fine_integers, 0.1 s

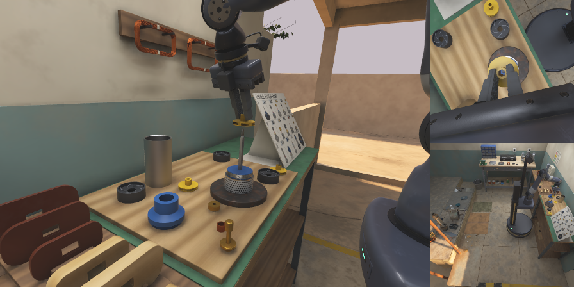R 455 6 221, -9 -40 -91, -98 22 0, 17. Base. Camera 237 497 281, 50 -83 -25, -85 -52 4
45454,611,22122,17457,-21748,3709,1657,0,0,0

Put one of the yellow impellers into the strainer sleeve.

45407,569,21583,17485,-21733,3714,1057,1,13,2
